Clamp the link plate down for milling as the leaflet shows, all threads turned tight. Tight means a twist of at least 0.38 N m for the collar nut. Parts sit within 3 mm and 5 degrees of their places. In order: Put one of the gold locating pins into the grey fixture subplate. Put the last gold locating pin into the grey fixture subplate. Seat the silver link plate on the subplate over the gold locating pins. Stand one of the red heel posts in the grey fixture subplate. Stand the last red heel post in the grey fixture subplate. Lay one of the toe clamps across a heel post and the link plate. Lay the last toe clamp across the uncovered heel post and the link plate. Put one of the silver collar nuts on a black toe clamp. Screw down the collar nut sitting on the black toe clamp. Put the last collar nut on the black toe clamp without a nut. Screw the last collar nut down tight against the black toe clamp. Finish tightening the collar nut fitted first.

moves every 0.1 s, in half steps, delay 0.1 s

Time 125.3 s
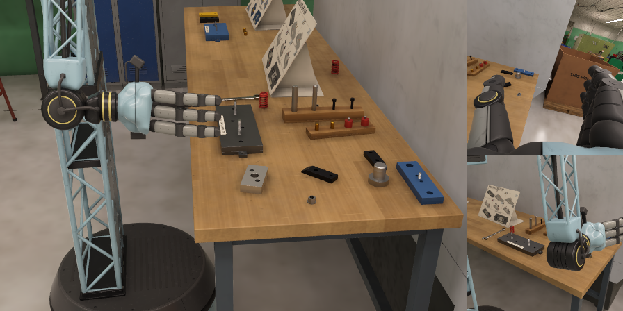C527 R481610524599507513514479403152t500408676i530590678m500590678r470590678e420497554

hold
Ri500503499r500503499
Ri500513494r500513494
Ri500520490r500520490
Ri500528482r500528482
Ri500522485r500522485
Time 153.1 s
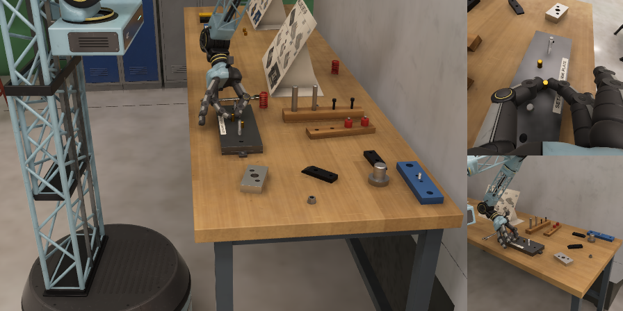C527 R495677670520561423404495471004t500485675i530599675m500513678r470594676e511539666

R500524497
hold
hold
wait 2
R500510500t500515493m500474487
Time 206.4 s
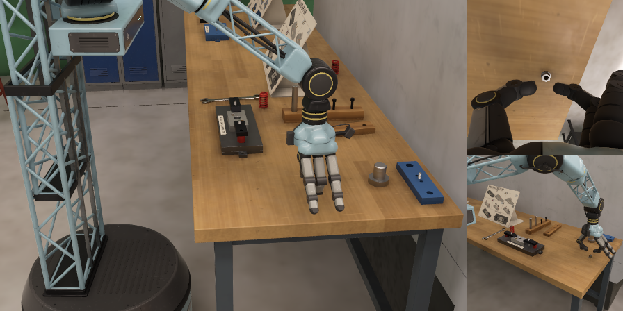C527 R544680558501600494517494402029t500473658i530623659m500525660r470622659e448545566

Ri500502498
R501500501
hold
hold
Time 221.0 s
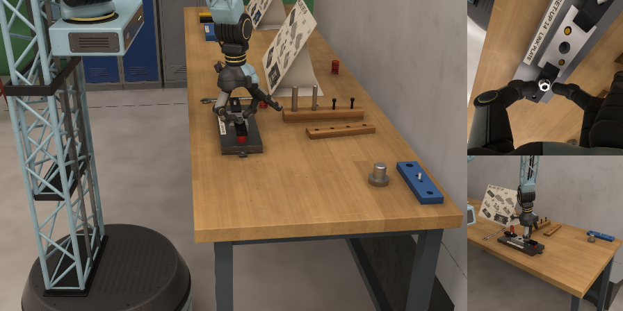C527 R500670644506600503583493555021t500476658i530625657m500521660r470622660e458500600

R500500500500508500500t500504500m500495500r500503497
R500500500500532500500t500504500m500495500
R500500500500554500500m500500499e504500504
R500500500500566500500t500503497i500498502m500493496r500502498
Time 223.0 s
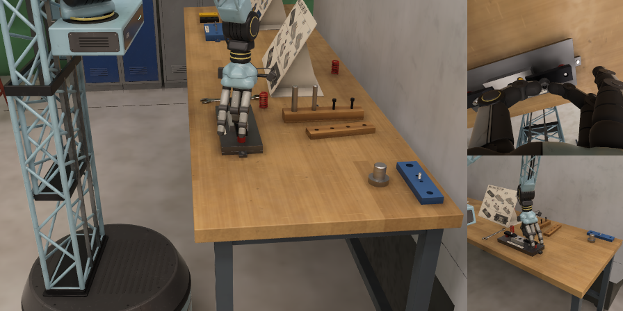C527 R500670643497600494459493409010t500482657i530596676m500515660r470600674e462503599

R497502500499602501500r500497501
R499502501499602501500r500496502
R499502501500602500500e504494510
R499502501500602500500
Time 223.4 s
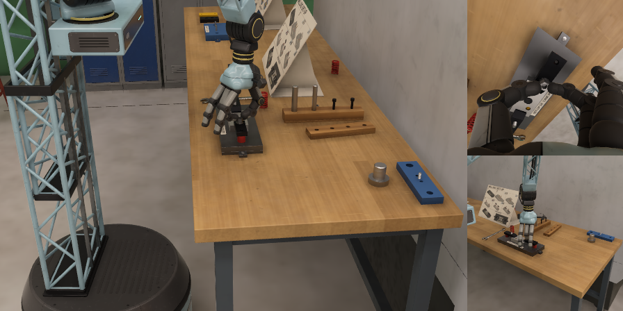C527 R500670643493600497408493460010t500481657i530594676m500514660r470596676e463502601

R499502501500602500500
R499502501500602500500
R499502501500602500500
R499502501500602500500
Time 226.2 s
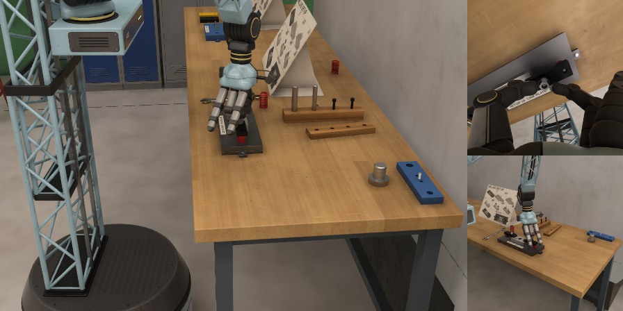C527 R500670643498600493475493404024t500475657i530625657m500522660r470625657e462504598

R500500500500406500500
R500500500500406500500
R501498501500408500500e493494496
R500500500501410501500e502480520
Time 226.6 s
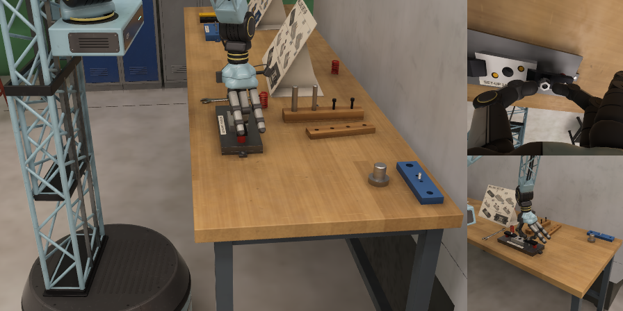C527 R500670643503600493542492410024t500475657i530625657m500522660r470625657e460504597

R499500499501412501500e518458560
R501500501500416500500e524452574
R501498504500418500500
R499498499500422500500
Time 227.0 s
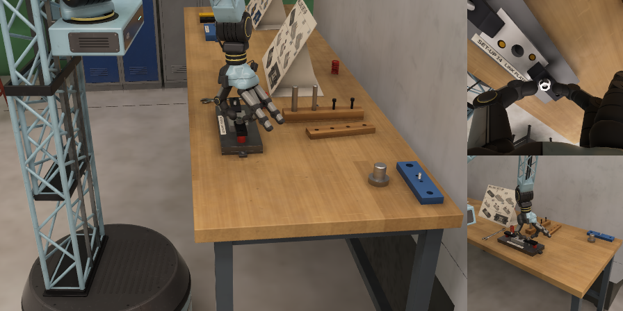C527 R500670644506600496587493452024t500475657i530625657m500522660r470625657e464497608

R499500496500426500500
R500500500500428500500
R500500503500428500500t500501500m500499500e505488517
R500498500501430501500t500505500m500495500
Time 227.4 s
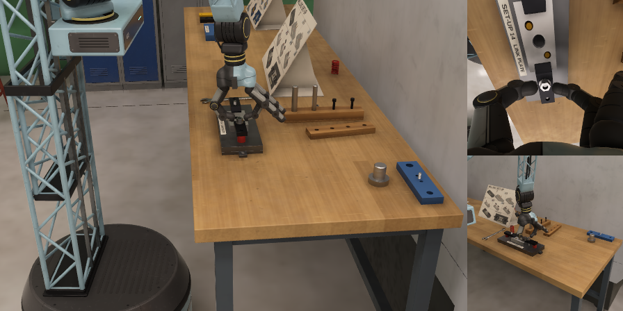C527 R500670644507600500600493504024t500475657i530625657m500522660r470625657e464495610

R500498500501432501500
R500500500500434500500m500495500e483516461
R500502500500452500500t500503500m500495500e479522451
Rt500503500m500496500
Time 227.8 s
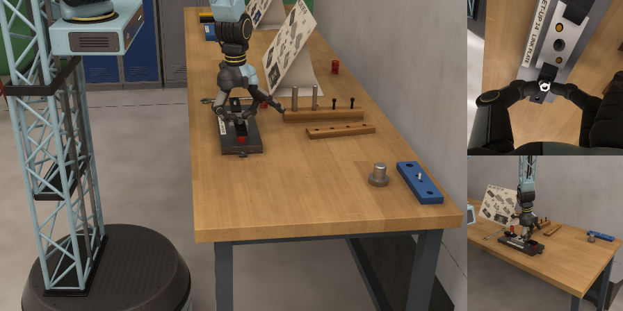C527 R500670644506600503586493550015t500479657i530625657m500517660r470625656e461497605

R500500500500496500500t500503500m500501500
Rt500501500m500501500
Rt500502498i500499501m500494497r500498502
Rt500507496i500495504m500485493r500493506
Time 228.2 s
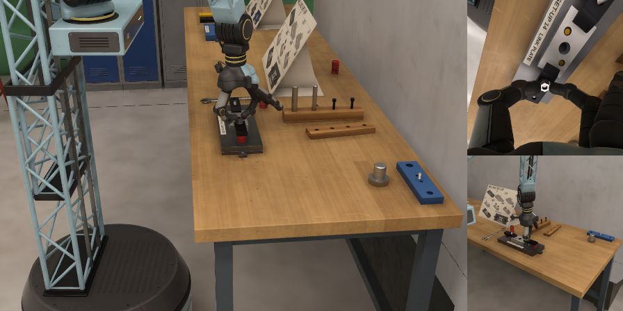C527 R500670644506600503584493554013t500481658i530625657m500518660r470625657e461497605

R501500501500502500500t500511493i500492507m500479488
R500500500500522500500i500492507r500493506
R499500499500548500500t500512494i500492506m500480489r500492506
R499500499500564500500i500492506r500492506e505496509
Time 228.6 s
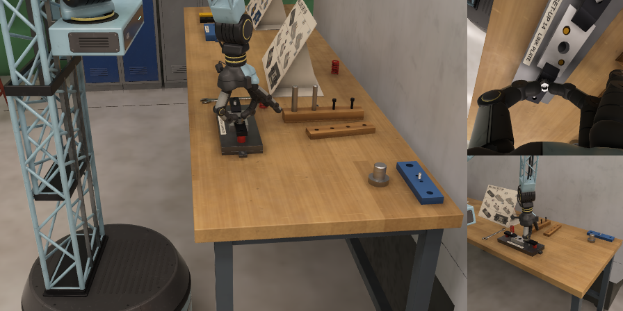C527 R500670644506600503589493545010t500482657i530617663m500515659r470618663e462497606

R499500499500568500500i500492505r500492506
R499500499500570500500i500492505r500492505e499508490
R499502499500572500500t500510494i500493504m500481490r500492505e498512483
R499502499500574500500t500509495i500492504m500483491r500495503
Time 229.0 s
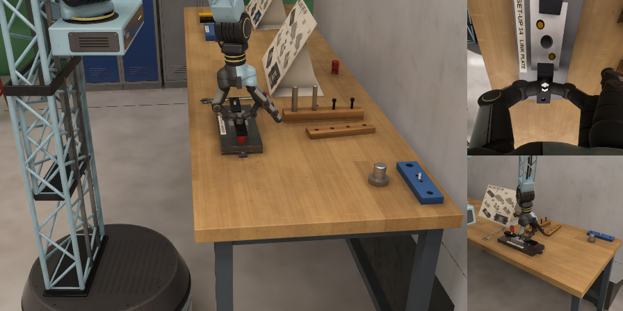C527 R500670644507600500600493497010t500482658i530607670m500515660r470608670e462498605

R499502499499576499500i500493504m500484491r500495503e503508494
R499502499499578499500t500508495i500493504m500484492r500495502
R499502499500580500500i500494503m500485492r500496502
R499502499500584500500r500497501
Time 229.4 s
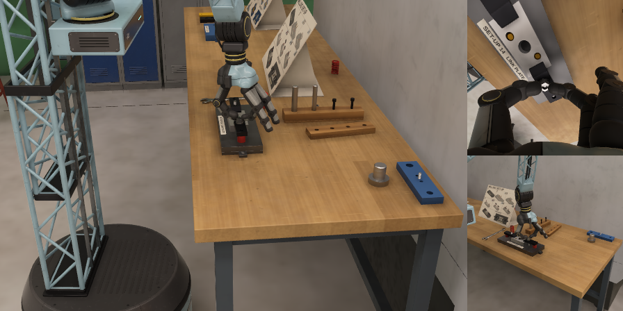C527 R500670643506600496583493445010t500482657i530599675m500515660r470601674e463499605

R497502500500588500500r500496502e504508496
R496502498500592500500i500498501
R496502498500594500500r500496502
R497502500500596500500
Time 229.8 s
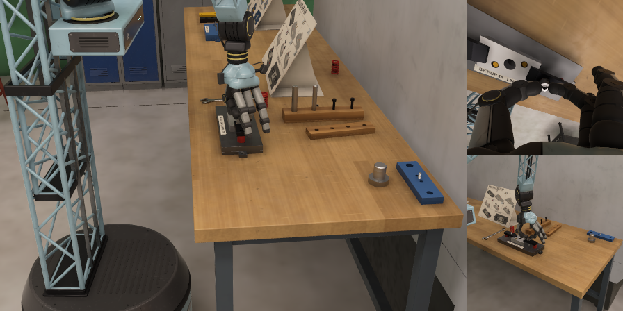C527 R500670643502600493534493406010t500482657i530596676m500515660r470597675e464500605

R497502500500598500500e507504502
R496502498500600500500
R497502500500602500500
R496502501499602501500
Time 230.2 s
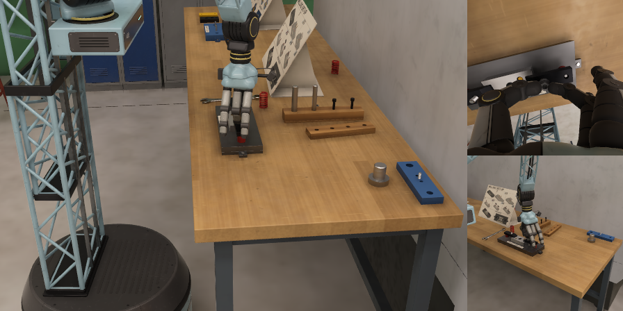C527 R500670643498600494464493407010t500481657i530595677m500515660r470596676e465500606

R496502501499604501500
R496502501500606500500
R496502501500606500500
R497502503500606500500e504492516
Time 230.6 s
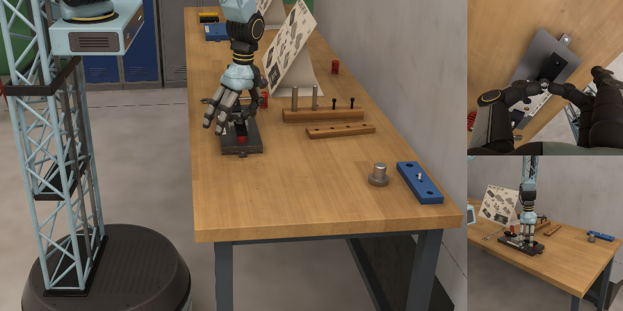C527 R500670643494600497410493457010t500481658i530595677m500514660r470596676e466498608

R497502503500608500500
R497502503500608500500
R499502501499600501500e507490519
R499502501499588501500
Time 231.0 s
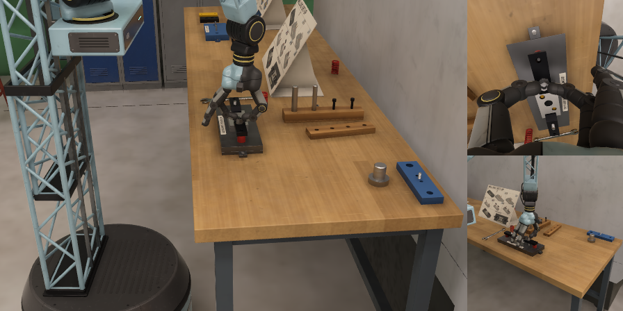C527 R500670643493600502406493532010t500481658i530595677m500514660r470596676e466496613

R499502501500584500500
R499502501500594500500
R499502501500606500500
R500502500500612500500
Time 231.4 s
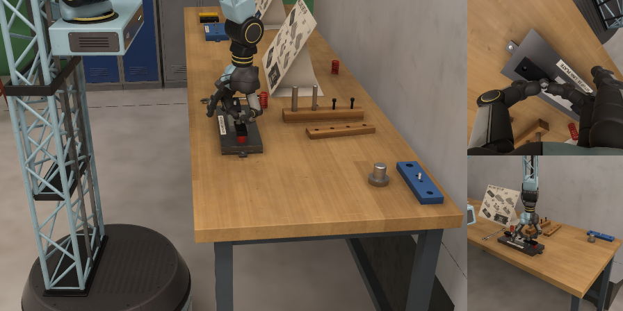C527 R500670644496600506445493583010t500481657i530595677m500514660r470596676e468492620

R500502500499598499500t500506497m500491496r500499500
R500502500500556500500t500501499m500498499r500499500
R500502500499504501500t500499500m500501500r500501500
R499502499500446500500r500501500
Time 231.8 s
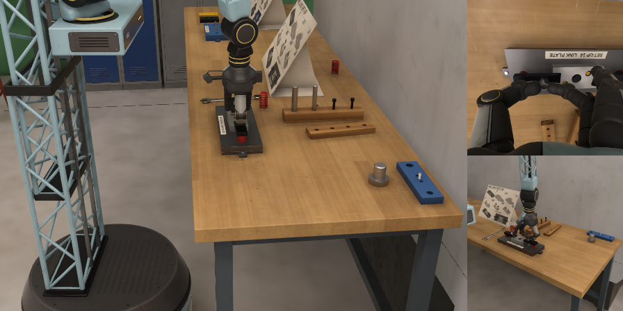C527 R500670644500600507497493600010t500480657i530595677m500514660r470595676e470490626

R499502501500406500500t500498500m500501500
R500502500500388500500m500501500
R500502500500384500500t500496500m500504500
R501500501501386501500t500494500i500512493m500507500r500512494
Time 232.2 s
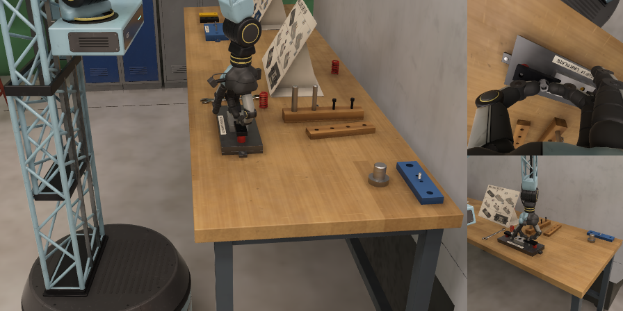C527 R499671644495600505437493578014t500478657i530595677m500516660r470596676e468494616

R501500501501388501500i500517491r500517490
R501500499501392499500i500517490m500504500r500516490
R501500499501394499500t500501500i500516489m500501500r500512491
R500500500500394500500i500512490r500513490
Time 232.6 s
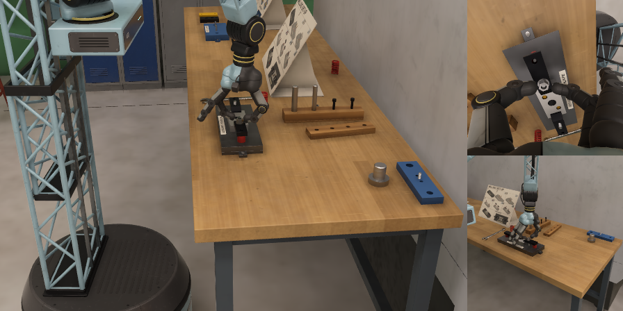C527 R500670643493600500401493509026t500473657i530611668m500522660r470611667e465499607

R500500500500394500500i500511491r500511491
R500500500500396500500i500507494
R499500501500396500500r500504497
R499500501500396500500i500502498
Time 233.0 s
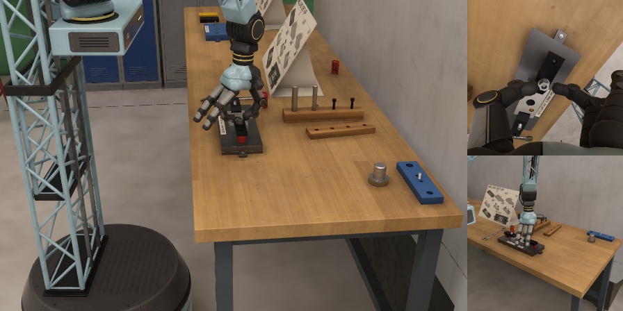C527 R500670643494600495423493437024t500475657i530623658m500522660r470623658e465501604

R500500500500398500500
R501500499500400500500
R500500500500402500500e492502488
R500500500501406501500
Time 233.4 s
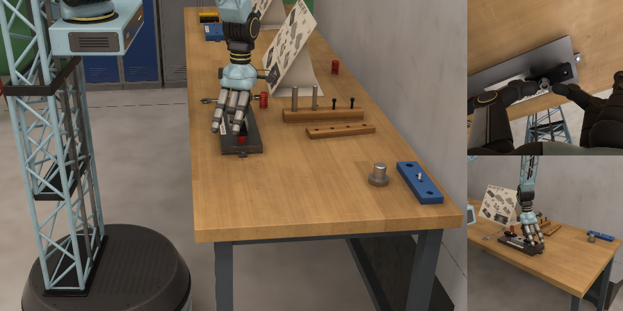C527 R500671643499600493486492401024t500475657i530624657m500522660r470625657e464502603

R500500500501408501500
R500500500500408500500
R500500500501408499500
R500498500500410500500e502480526
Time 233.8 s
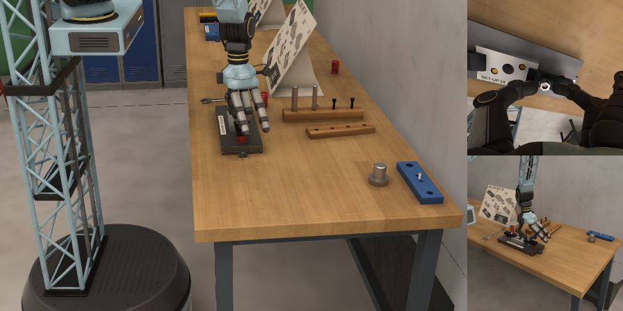C527 R500671643503600494551493414024t500475657i530624657m500522660r470625657e462501602

R500498500500414500500e506476533
R500500503500418500500e510476537
R500500500500422500500
R500500500501422501500
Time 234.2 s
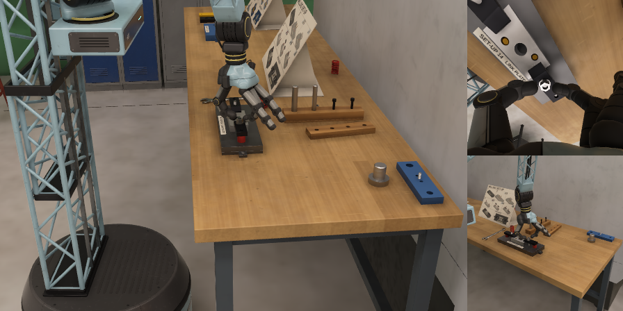C527 R500671643506600497591493460024t500475657i530624657m500522660r470625657e464496609

R500500500501424501500
R500500500500426500500
R500498500500428500500t500504500m500496500e501492513
R500498500500432500500t500505500m500495500
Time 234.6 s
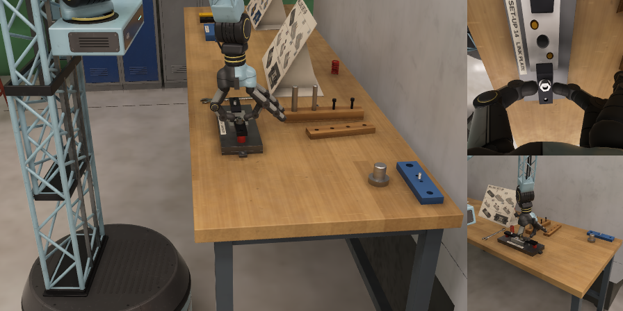C527 R500671643507600501599493514024t500475657i530624657m500522660r470625657e464495610

R500500500500434500500
R500502500500446500500t500504500m500495500e489512471
R500500500500470500500m500495500
Rt500498500m500499500
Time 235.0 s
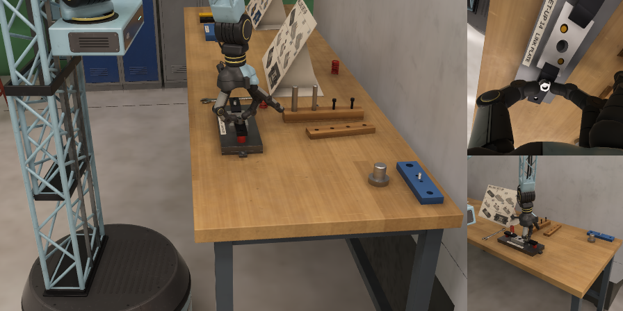C527 R500671644506600503584493553014t500480658i530624657m500517660r470625657e462496607

Rt500502498i500499502m500494496r500499501
Rt500507496i500496503m500487492r500495504
Rt500511494i500493506m500481489r500491507
R499500499500502500500i500493506m500484491
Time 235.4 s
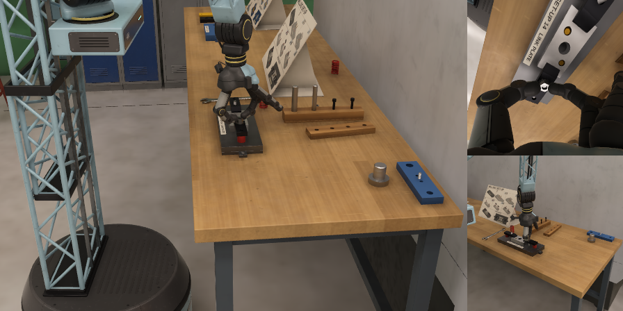C527 R500670644506600503584493554011t500481657i530622659m500515659r470622660e462496607

R499500499500514500500t500511494i500492506m500481490r500492506
R499500499500540500500t500512494i500492506r500492506
R499500499500560500500i500492506r500492505
R499502499500568500500i500492505r500492505
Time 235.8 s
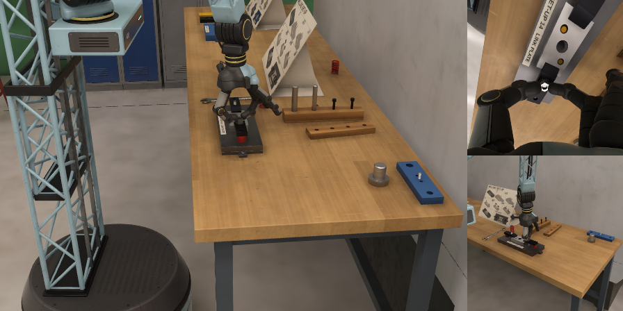C527 R500670644506600502592493538010t500482657i530613666m500515659r470612667e463495609

R499502499500570500500i500492505m500480489r500492505e499508487
R499502499500572500500i500492505r500492505
R499502499500574500500i500492505m500481489r500492505e495514477
R499502499500576500500t500510494i500491504r500494503e487526460
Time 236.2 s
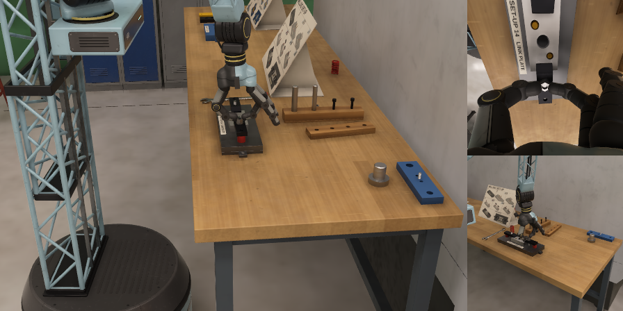C527 R500670644507600499599493488010t500482657i530604672m500515659r470602673e463497607

R499502499500580500500e487528457
R499502499501584499500e484536449
R497502500499588499500t500510495i500498501m500482490r500498501e488534456
R497502500500590500500r500497501
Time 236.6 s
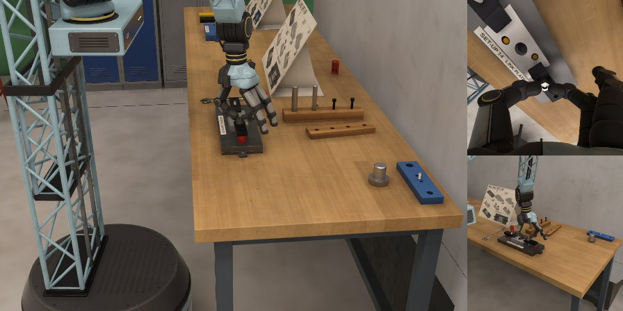C527 R500670643505600495576493436010t500482657i530596675m500515659r470598675e460503598

R497504500500590500500t500509495
R497504500500592500500e506512494
R497502500499594499500
R496502498500596500500
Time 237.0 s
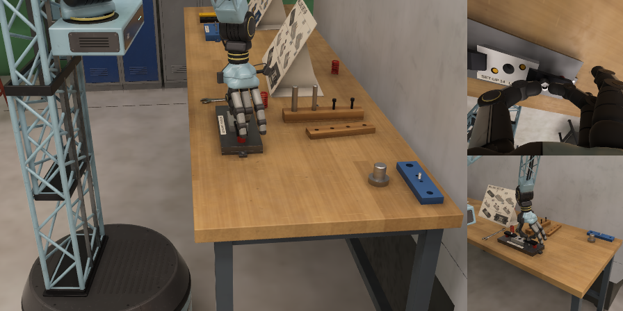C527 R500670643501600493521493402010t500482657i530595676m500515659r470594676e461505597

R496504501500598500500e506506500
R496504501500600500500
R496504501500602500500
R496504501500602500500m500483491e504500504
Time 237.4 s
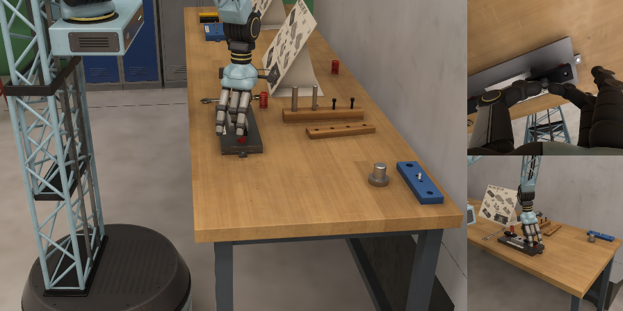C527 R500670643497600494452493412010t500482657i530595676m500515659r470594676e462505598

R496502501500602500500
R496502501499602501500
R497504503499602501500e505494511
R497504503499602501500
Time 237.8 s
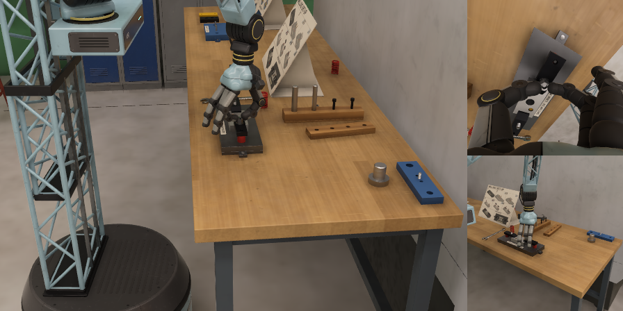C527 R500670643493600498406493467010t500481657i530595676m500514660r470594676e462503599

R497504503500602500500t500509495m500485491
R497504503500602500500
R497504503500600500500m500485492e508484523
R499504501500598500500
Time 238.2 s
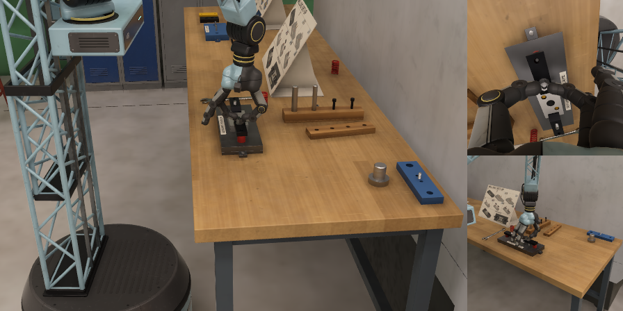C527 R500670643494600503408493538010t500481657i530595676m500514659r470594676e463500604

R499504501499600501500
R499504501499602501500
R499504501500602500500
R499502501500602500500m500486492
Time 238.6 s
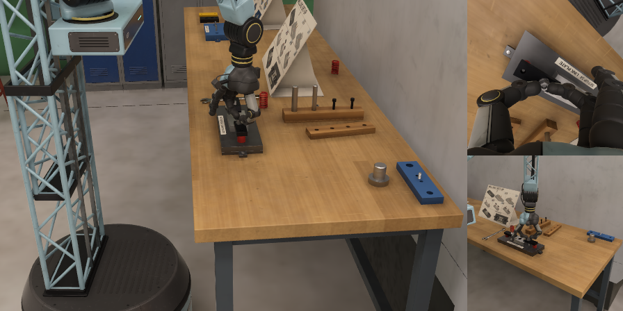C527 R500670644497600506456493590010t500481657i530595676m500514659r470594676e466495613

R500502500500576500500t500504498m500493497
Rt500499500m500499500
R499502501500480500500m500501500
R499504501499434501500
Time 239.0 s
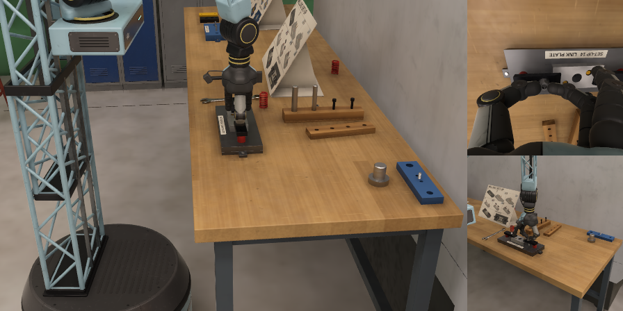C527 R500670644500600507496493600010t500481657i530595676m500514660r470594676e468492618

R499504499500406500500t500499500m500502500
R500502500501398501500t500498500m500502500
R500502500501398501500t500494500i500504498m500506500r500504498
R501502501500398500500t500494500i500515492m500507500r500516492
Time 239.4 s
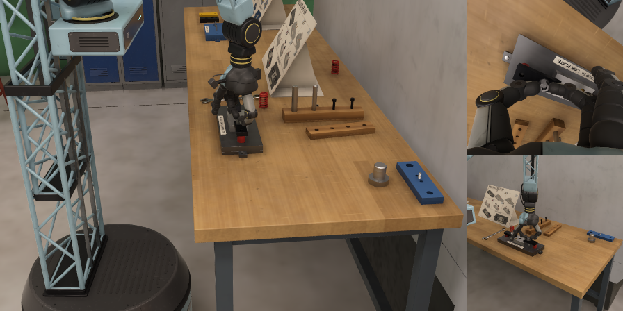C527 R499671643495600505437493577015t500479657i530595676m500517660r470595676e464498607

R501502501500398500500t500494501i500520488m500505501r500517491
R500500500500398500500t500499501i500520488r500516490
R499500499501400501500t500501500i500516489r500514490e491522470
R500500500500400500500t500502500i500510492r500513490
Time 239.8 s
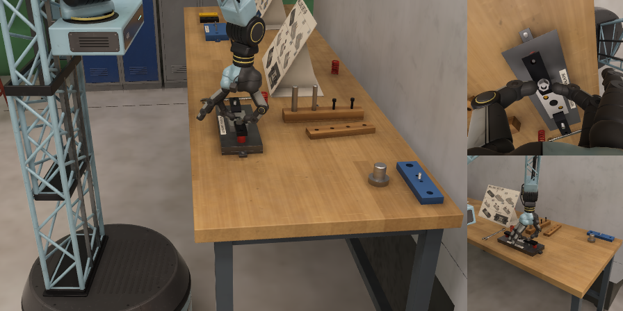C527 R499671643493600501401493514026t500473658i530616664m500522660r470612667e463503600

R500500500500400500500t500502500i500505495r500510492
R501500501500400500500i500503497
R501500501500402500500e498510486
R499500499500402500500
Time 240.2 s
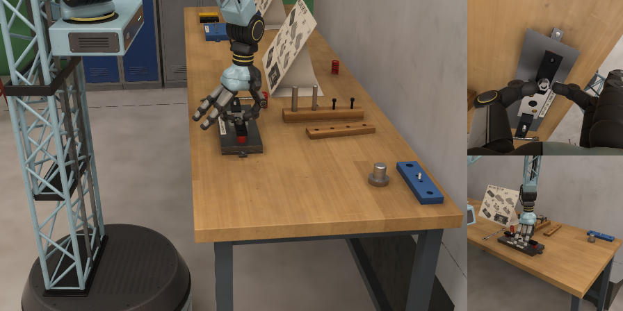C527 R500671643494600496417493445024t500475658i530620661m500523660r470624658e462505598

R499500499501400501500r500501499
R500500500501402501500i500505496
R501500501500404500500
R500500500501404499500e493498496
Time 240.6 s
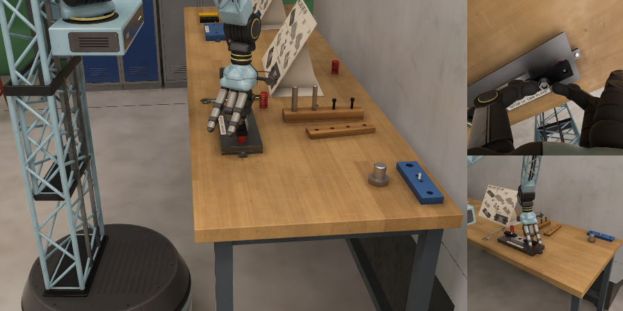C527 R500671643498600493473493404024t500476658i530623659m500523660r470625657e462506597

R500500500500404500500i500501499
R500500500500406500500e492498494
R501500501500408500500
R500500500500410500500t500502500m500497500e498484513
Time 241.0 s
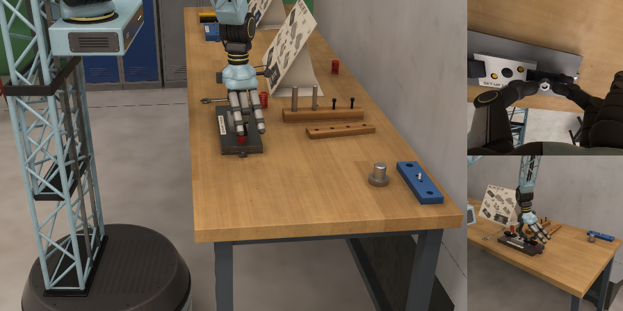C527 R500671643503600493541493409024t500476658i530625657m500523660r470625657e460505596

R499498499500412500500t500505500m500495500
R500498503501416501500m500495500e502478520
R499500501501442501500t500504500m500494499e505482520
R500500500500474500500t500503500m500499499
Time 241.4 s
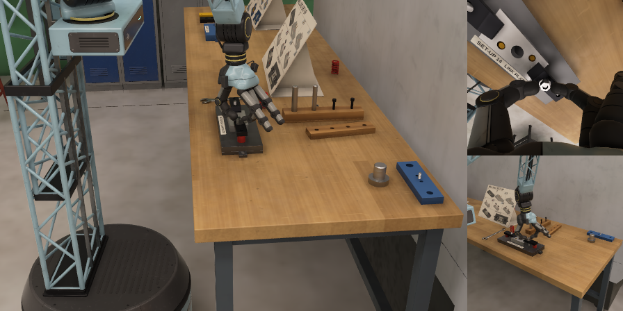C527 R500671643506600496586493450016t500479658i530625657m500519661r470625657e461501600

Rt500503500
Rt500499500m500498499
Rt500503497i500496503m500489495r500496504
Rt500508495i500493506m500482491r500493506
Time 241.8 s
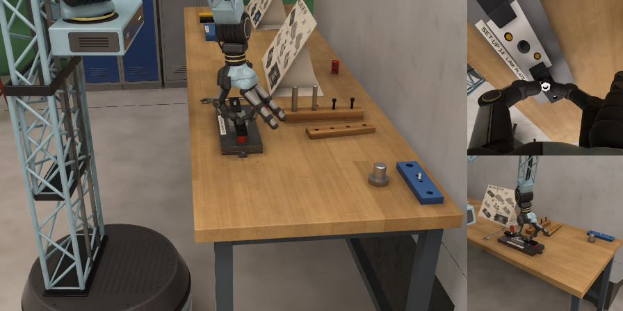C527 R500671643506600496589493455014t500481658i530625657m500518660r470625657e461501601

R500500500500502500500t500511493i500493506m500479488r500493506
R499500501500526500500i500492506m500481489r500492506
R499500501500560500500t500512494i500492506m500480489r500492506
R499500501500580500500i500492506r500492506
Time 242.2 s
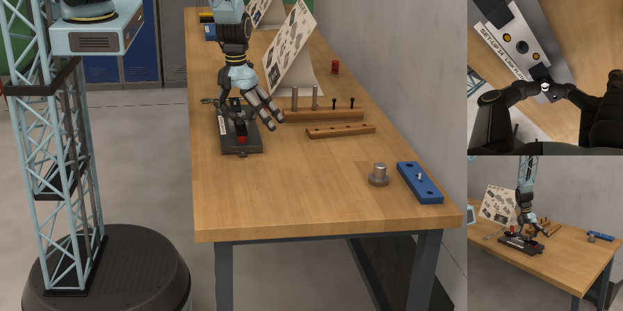C527 R500671643505600496583493444011t500482657i530616664m500516659r470616664e462501601

R497500500500588500500i500492505r500492505e504508496
R499500499499592499500i500492505r500492505
R499500499499596499500t500510494i500492505r500492505
R499500499500598500500i500492505m500481490r500492505e504506499
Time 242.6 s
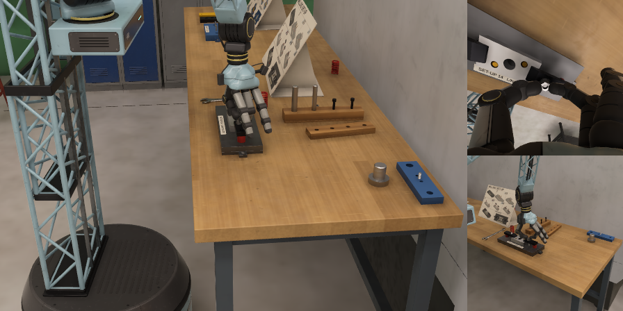C527 R500671643502600493534493406010t500482658i530607670m500516660r470607670e463502601

R497500500500598500500i500492504m500482490r500493504
R497500500500600500500t500509494i500495502
R497502500499600501500i500497501m500484491e504502504
R497502500499600501500t500509495i500496502r500498501
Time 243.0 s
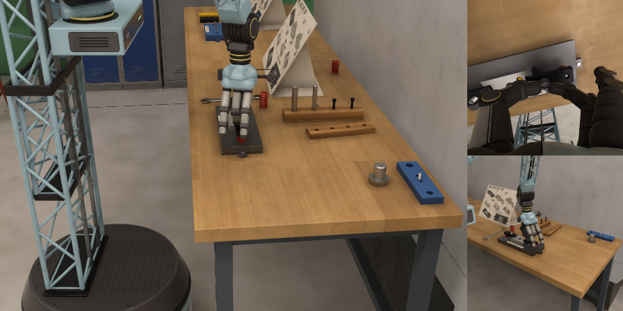C527 R500671643497600494463493407010t500482658i530598675m500515660r470599675e464503602

R497500500499602499500m500485492
R497502500499604499500
R497502500500604500500r500499500e503494509
R497502500500604500500
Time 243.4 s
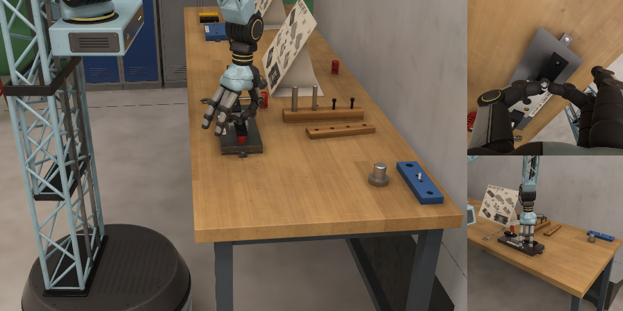C527 R500671643494600497410493457010t500481658i530595677m500515660r470598675e464501604

R497502500499606501500
R499502501499606501500t500509495r500497501
R499502501500606500500
R497502500500606500500
